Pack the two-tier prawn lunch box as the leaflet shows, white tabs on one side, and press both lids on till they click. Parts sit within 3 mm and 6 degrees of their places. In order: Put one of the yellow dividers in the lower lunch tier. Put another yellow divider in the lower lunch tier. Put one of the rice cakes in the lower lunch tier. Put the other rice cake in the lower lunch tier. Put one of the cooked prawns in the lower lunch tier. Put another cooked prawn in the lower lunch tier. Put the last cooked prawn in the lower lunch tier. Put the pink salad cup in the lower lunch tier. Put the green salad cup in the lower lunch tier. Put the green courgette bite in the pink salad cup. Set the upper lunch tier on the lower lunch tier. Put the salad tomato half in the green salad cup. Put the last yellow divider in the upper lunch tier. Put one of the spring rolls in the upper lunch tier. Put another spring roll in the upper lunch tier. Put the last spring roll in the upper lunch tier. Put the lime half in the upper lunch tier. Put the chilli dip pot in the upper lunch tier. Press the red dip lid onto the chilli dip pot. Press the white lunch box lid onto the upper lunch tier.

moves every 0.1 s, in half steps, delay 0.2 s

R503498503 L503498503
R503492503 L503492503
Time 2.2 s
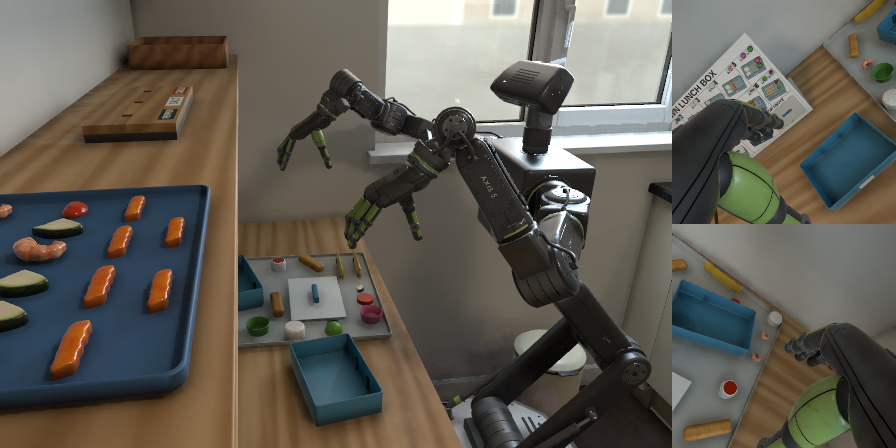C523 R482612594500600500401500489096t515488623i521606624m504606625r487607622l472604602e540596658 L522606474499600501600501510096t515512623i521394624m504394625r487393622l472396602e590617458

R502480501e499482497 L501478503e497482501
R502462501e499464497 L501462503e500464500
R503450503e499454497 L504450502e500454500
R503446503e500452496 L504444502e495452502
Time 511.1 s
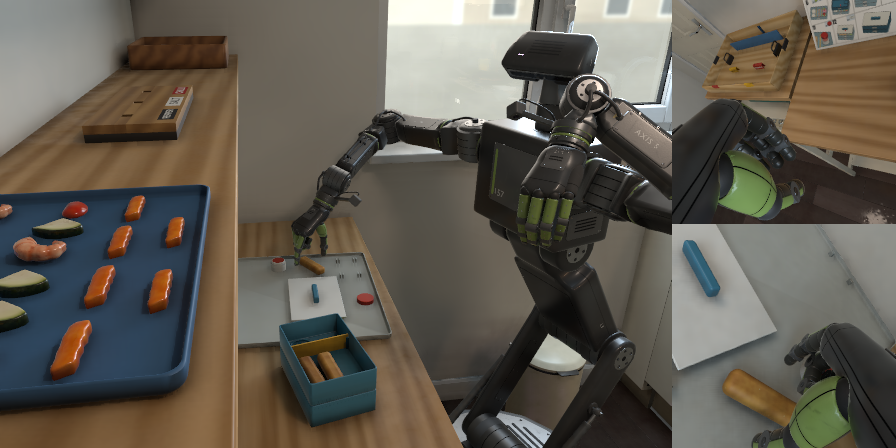C523 R484674594500600500425500434065t515493624i515602625m506544575r491540565l479539560e542604672 L579594452500600500563500578018t515470625i521437625m505437625r488437622l473434609e650586436

R497488500500466500500e494492497
R497498500500464500500e490490493
R496496499500464500500
R497496500500464500500
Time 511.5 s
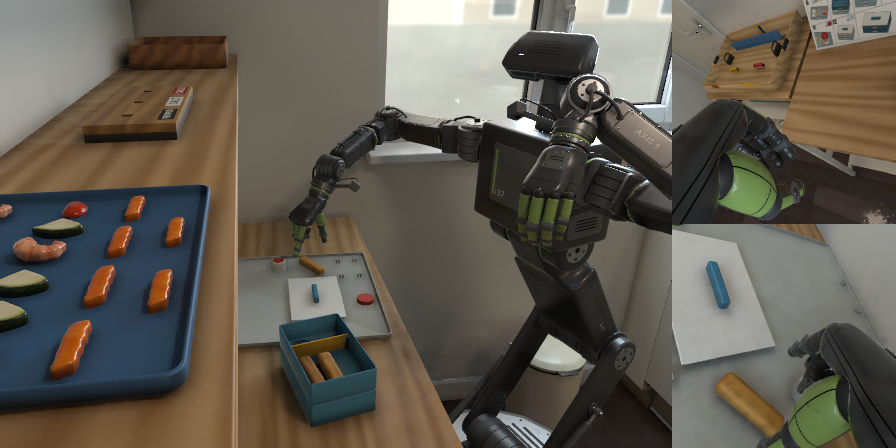C523 R483669594500600500442500418072t515487623i515604624m506544575r491540565l479539560e542602672 L579594452500600500563500578018t515470625i521437625m505437625r488437622l473434609e650586436

R499498501500462500500
R497496500500462500500
R499498499500464500500
R497498497500464500500
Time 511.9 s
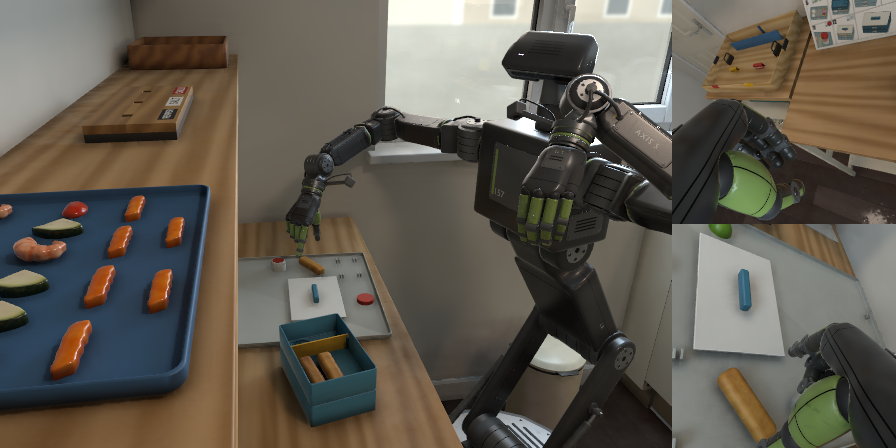C523 R482669594500600500467500405072t515487623i515604624m506544575r491540565l479539560e539603669 L579594452500600500563500578018t515470625i521437625m505437625r488437622l473434609e650586436

R497498500500462500500
R497496500500462500500
R499496499499464501500
R499498499499464501500
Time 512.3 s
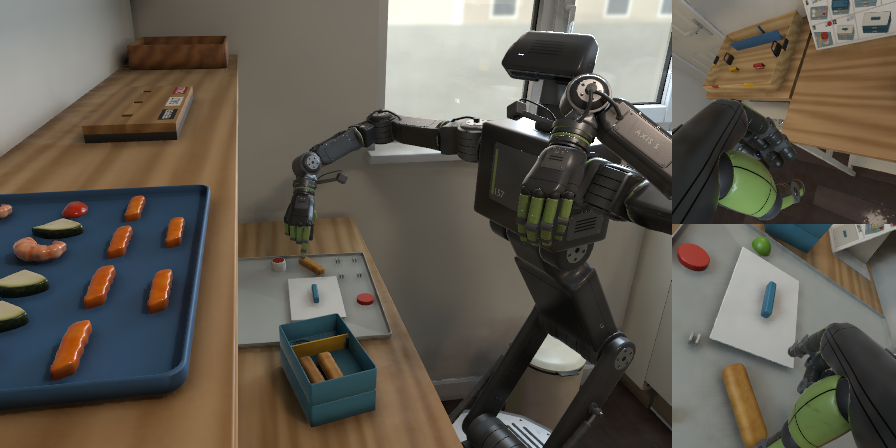C523 R481669594500600500495500400072t515487623i515604624m506544575r491540565l479539560e535604665 L579594452500600500563500578018t515470625i521437625m505437625r488437622l473434609e650586436

R497498500500464500500
R497496500501464501500
R499496499501464501500
R499498499500462500500
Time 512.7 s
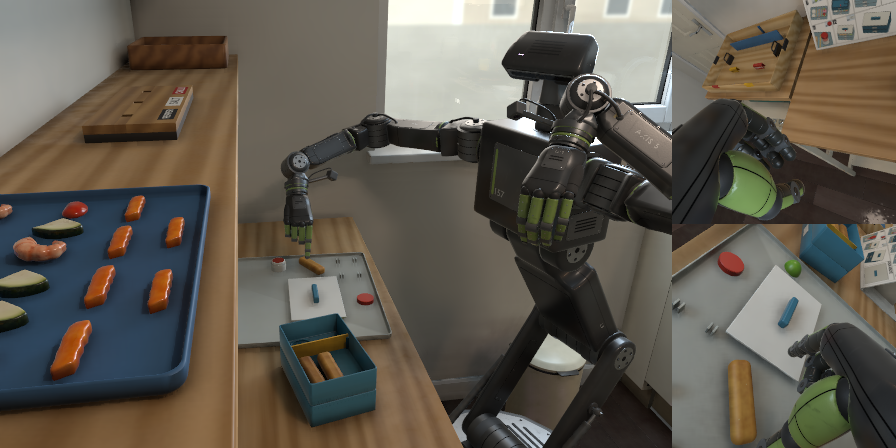C523 R481669593500600499519499402072t515488623i515604624m506544575r491540565l479539560e532606661 L579594452500600500563500578018t515470625i521437625m505437625r488437622l473434609e650586436

R499498499500462500500
R499498499500464500500e478500462
R497498500503466500500
R497498500503470500500
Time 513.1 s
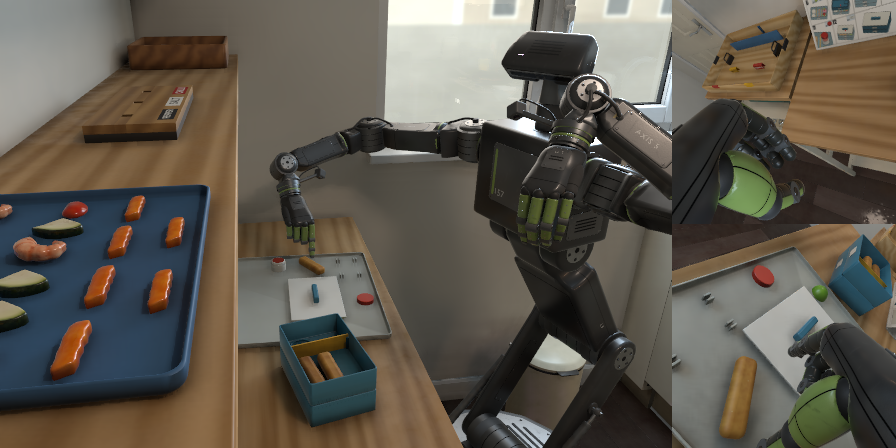C523 R480669593500600499549499413072t515488623i515604624m506544575r491540565l479539560e526607652 L579594452500600500563500578018t515470625i521437625m505437625r488437622l473434609e650586436

R499498499500474500500
R500496500500486500500
hold
hold
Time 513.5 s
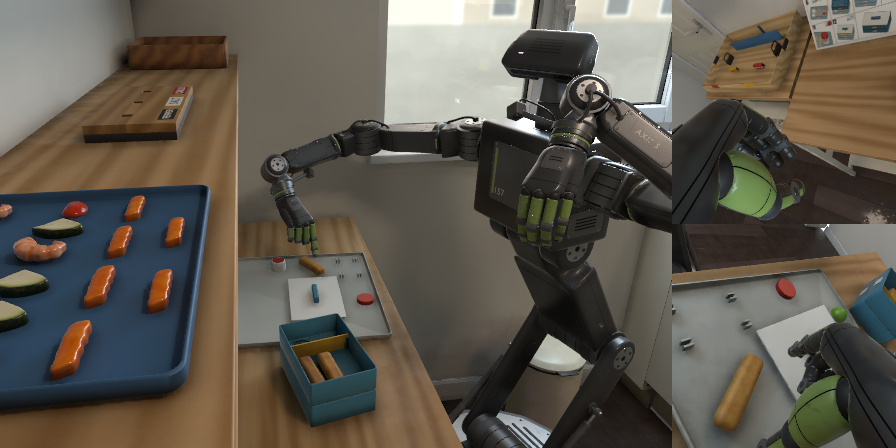C523 R479669593500600499564499423072t515488623i515604624m506544575r491540565l479539560e523607647 L579594452500600500563500578018t515470625i521437625m505437625r488437622l473434609e651586436

hold
R519518507500498500500
R533538512
R529548511
R519546507
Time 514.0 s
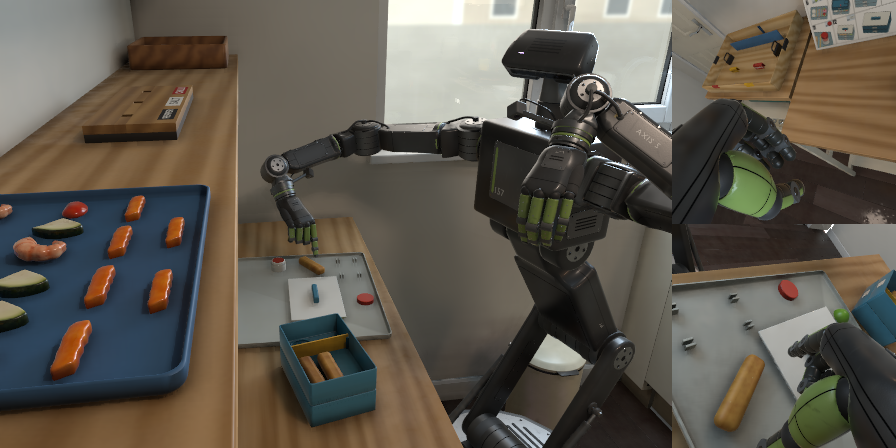C523 R481672594500600500565500424072t515487623i515604624m506544575r491540565l479539560e524609649 L579594452500600500563500578018t515470625i521437625m505437625r488437622l473434609e651586436

R510540504500498500500e500510497
R503528500
R501512499
hold
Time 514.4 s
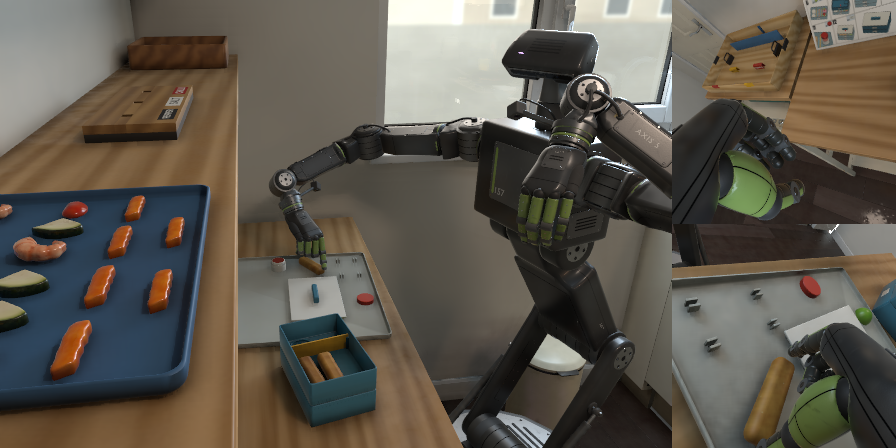C523 R485682595501600500565500424072t515487623i515604624m506544575r491540565l479539560e525612649 L579595452500600500563500578018t515470625i521437625m505437625r488437622l473434609e650586436

hold
Rt500505501i500495501
R501498501
Rt500507501i500495501
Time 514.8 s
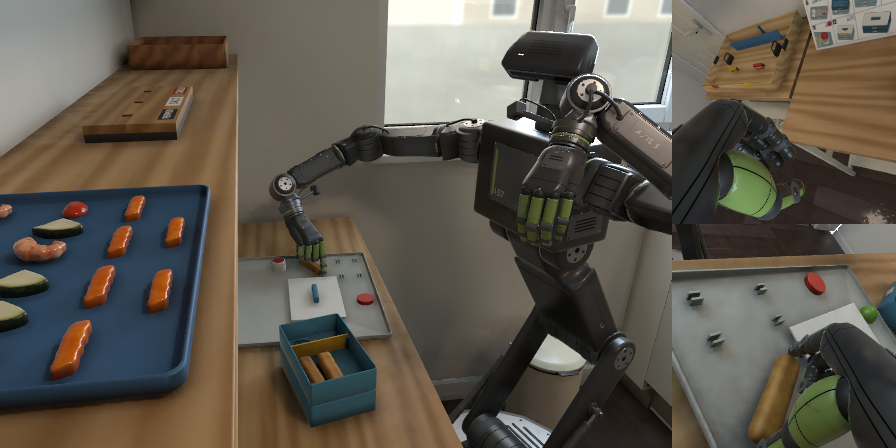C523 R485683595500600500565500424070t515489623i515603625m506544575r491540565l479539560e525612649 L579594452500600500563500578018t515470625i521437625m505437625r488437622l473434609e650586436

Rt500505502i500501500m500500499
Rt500507502i500501500m500500497r499501499l500500498
Rr500501498
Rt500504501i500498501m500500497r500500497l500500497
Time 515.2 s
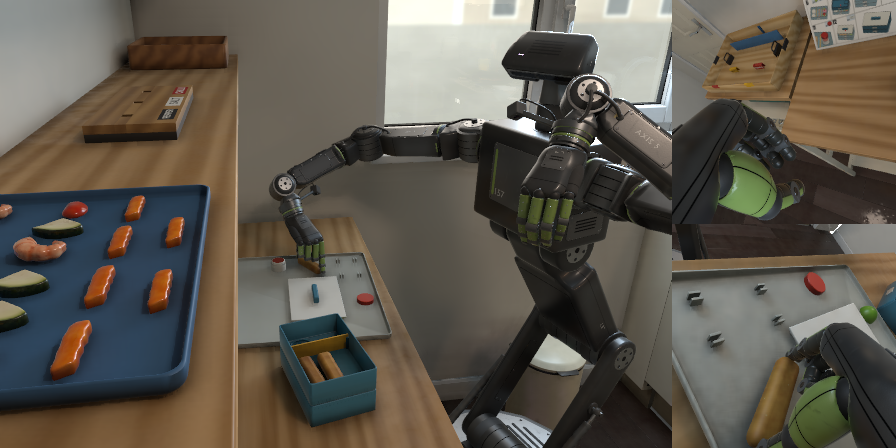C523 R485683595501600500565500424065t515492624i515600626m506544573r490540565l479539559e525612649 L579594452500600500563500578018t515470625i521437625m505437625r488437622l473434609e650586436

Ri500497501m500500498r500500497
Rm500500498l500501498
hold
R501492501
R501482501
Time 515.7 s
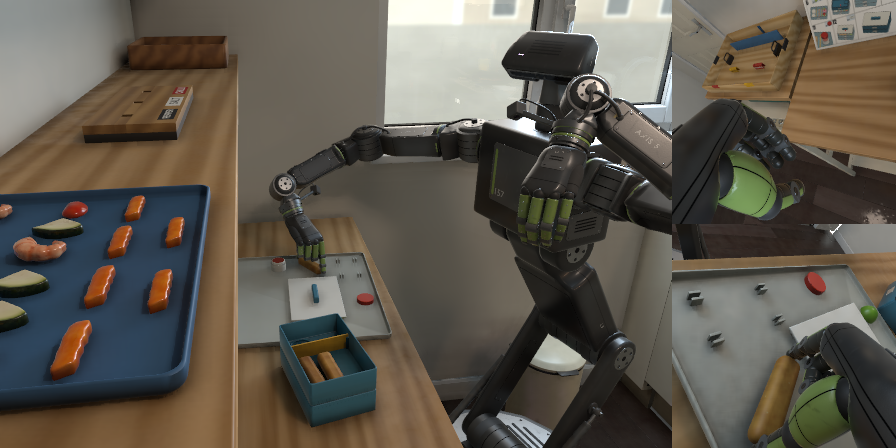C523 R485683595500600500565500424064t515493625i515600626m506544570r490540562l479540556e525612649 L579594452500600500563500578018t515470625i521437625m505437625r488437622l473434609e650586436

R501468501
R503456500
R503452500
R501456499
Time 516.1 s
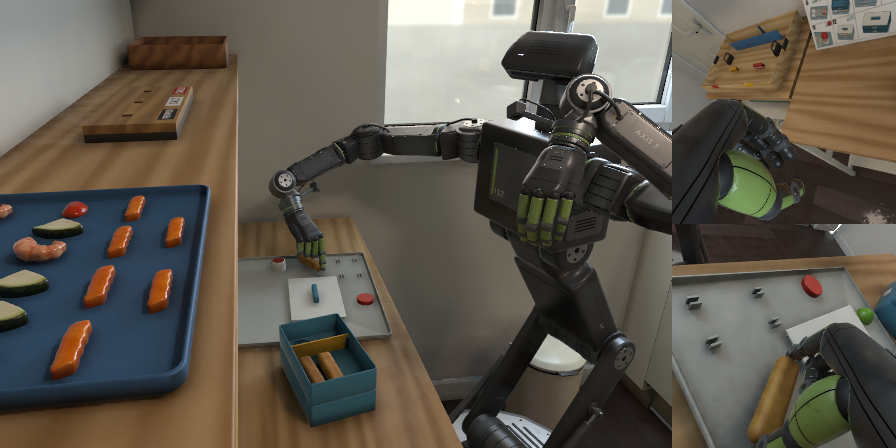C523 R484679595500600500565500424063t515494625i515599626m506544570r490540562l479540556e525611650 L579594452500600500563500578018t515470625i521437625m505437625r488437622l473434609e650586436

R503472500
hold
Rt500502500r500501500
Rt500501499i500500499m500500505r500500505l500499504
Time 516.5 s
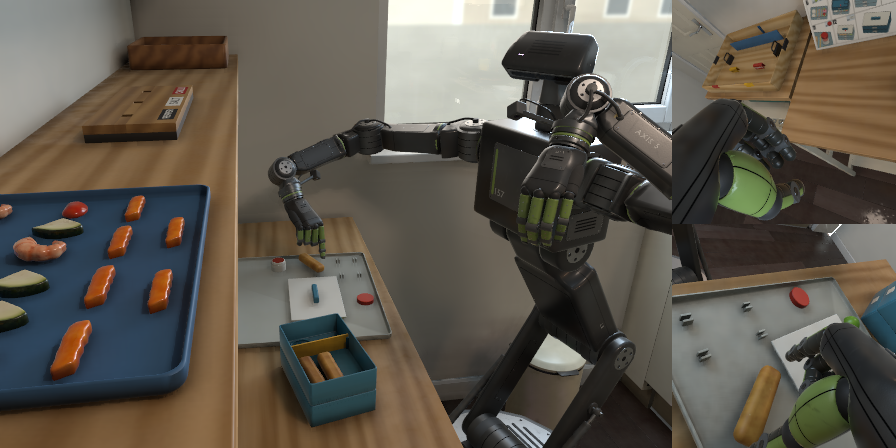C523 R485671595500600500565500424060t515496625i515598626m506544570r490540562l479540556e525608652 L579594452500600500563500578018t515470625i521437625m505437625r488437622l473434609e650586436

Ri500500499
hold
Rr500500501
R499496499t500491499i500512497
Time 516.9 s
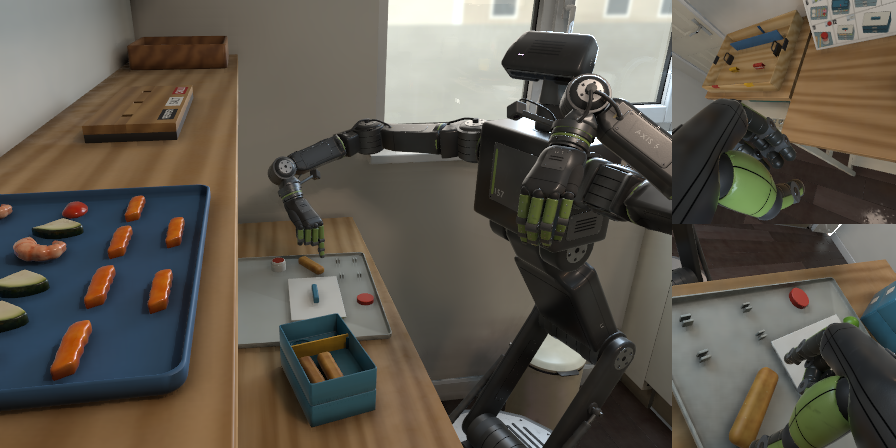C523 R485671595500600500565500424057t516497624i515594627m506544574r490540566l478539559e525608652 L579594452500600500563500578018t515470625i521437625m505437625r488437622l473434609e650586436

R490492499
R482488496
R476488493
R479490493
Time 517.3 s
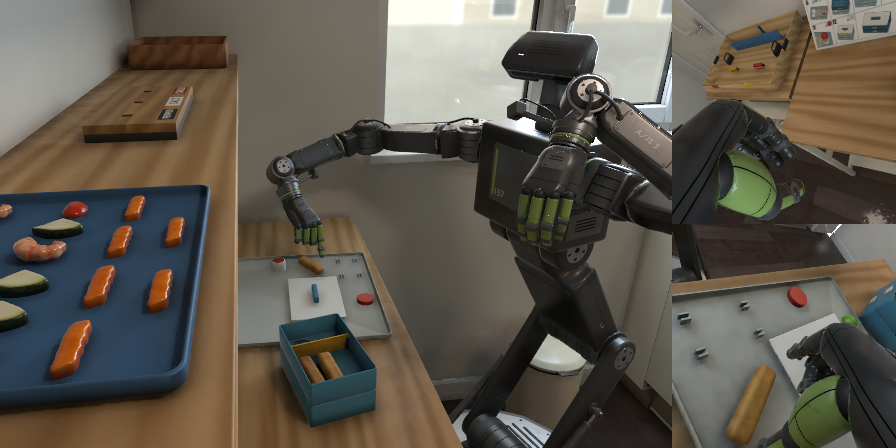C523 R483670594500600500565500424070t515489623i515602625m506544574r490540566l478539560e525608651 L579594452500600500563500578018t515470625i521437625m505437625r488437622l473434609e650586436

hold
hold
hold
hold
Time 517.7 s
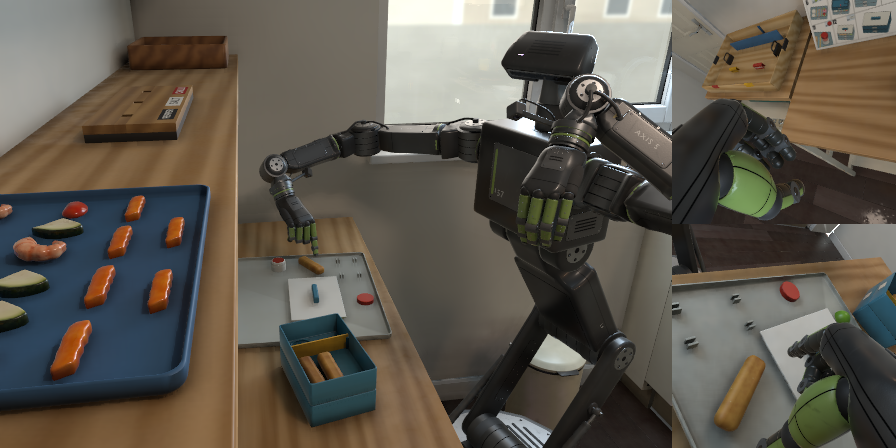C523 R479669593501600500565500424071t515488623i515604624m506544574r490540566l478539560e523608646 L579594452500600500563500578018t515470625i521437625m505437625r488437622l473434609e650586436

R517518505499502501500e506500514
R530540509
R527548509501502501500
R516546507
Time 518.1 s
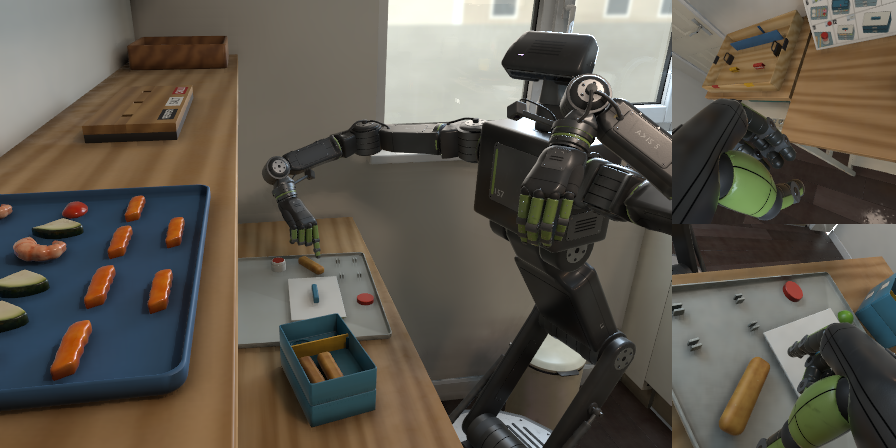C523 R481672594500600500565500424071t515488623i515604624m506544574r490540566l478539560e523608648 L579594452500600500563500578018t515470625i521437625m505437625r488437622l473434609e650586436

R509538503
R503528500
R501514499
hold
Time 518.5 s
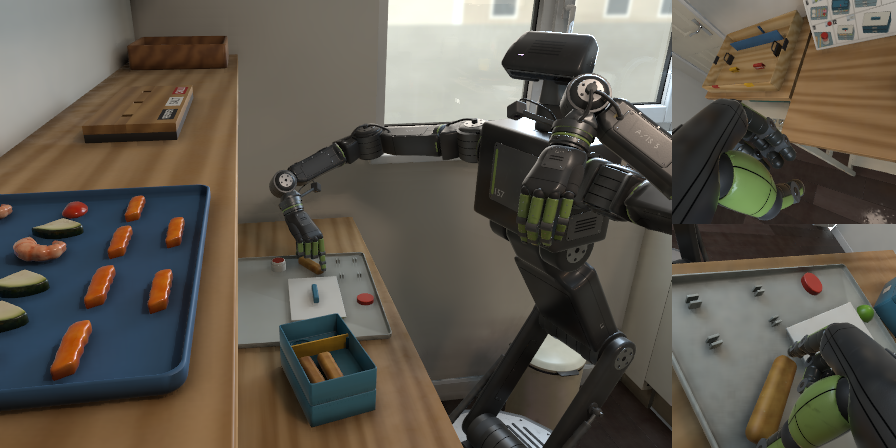C523 R484682595500600500564500423071t515488623i515604624m506544574r490540566l478539560e525612650 L579594452500600500563500578018t515470625i521437625m505437625r488437622l473434609e650586436

hold
Rt500504501i500495501
hold
Rt500508501i500495501
Rt500506502i500501500
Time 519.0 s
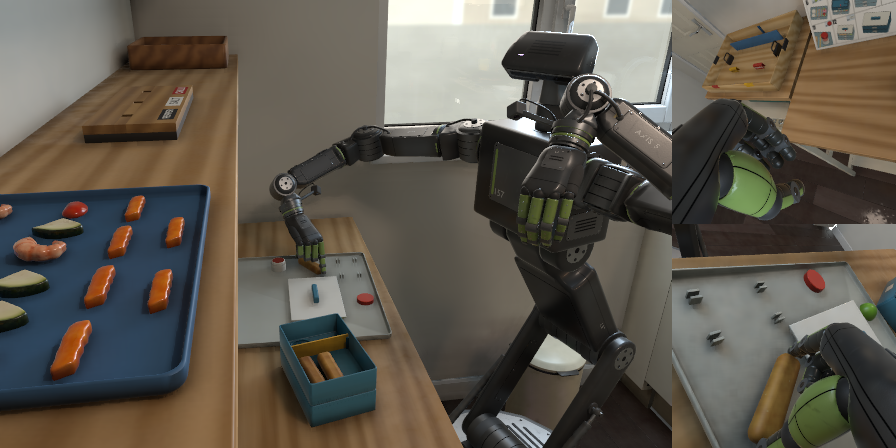C523 R484683595500600500564500423069t516489623i515602625m506544574r490540566l478539560e525612650 L579594452500600500563500578018t515470625i521437625m505437625r488437622l473434609e650586436

R501498501i500501500m500500498r500500498l501500498
Rm500500497r500500497
Ri500498500m500500497r500500497l501500497
Rm500500497r500500497
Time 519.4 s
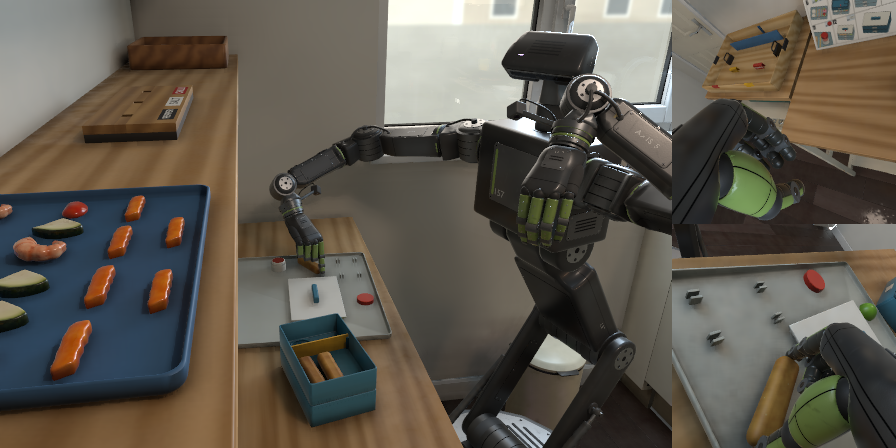C523 R484683595500600500564500423065t516492624i515600626m506544574r490540566l479539559e525612650 L579594452500600500563500578018t515470625i521437625m505437625r488437622l473434609e650586436

Rr500501498l500501498
Ri500498501
Rt500504500i500497501m500500499
R503498500
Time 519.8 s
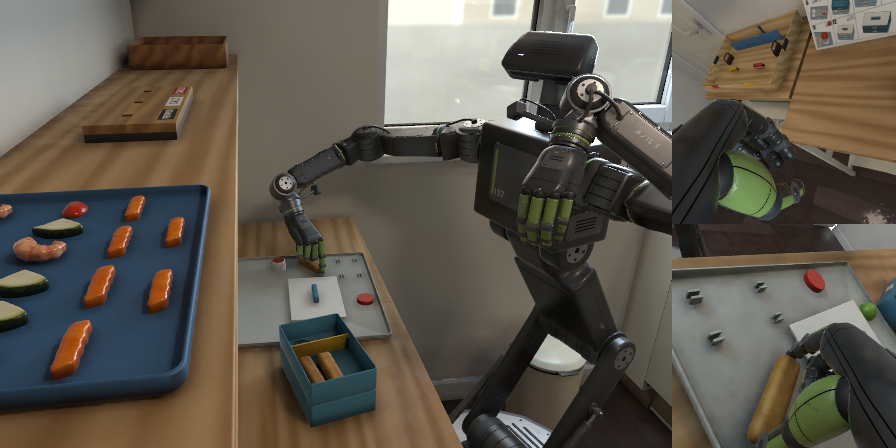C523 R484683595500600500564501423064t516493625i515599625m506544570r490541562l479540556e525612650 L579594452500600500563500578018t515470625i521437625m505437625r488437622l473434609e650586436

hold
Rt499503501
hold
Rt500504501i500496501
